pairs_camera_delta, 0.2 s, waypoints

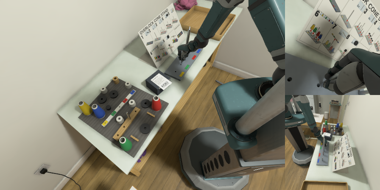R 267 -248 1034, 12 54 83, -49 -70 52, 4, tips 15 36 124, 22 53 126, 4 56 125. Base. Camera 1636, -11 -54 -83

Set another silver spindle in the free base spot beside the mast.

position x=-3 y=+5 z=+7 rotation rx=+0.0 ry=-0.1 rz=+0.0 grip=-4 thumb thumb_x=+1 thumb_y=+8 thumb_z=-2 index index_x=-1 index_y=-5 index_z=-2 middle middle_x=+0 middle_y=-3 middle_z=-1 | base forward=+0 left=+0 turn_left=+0.0
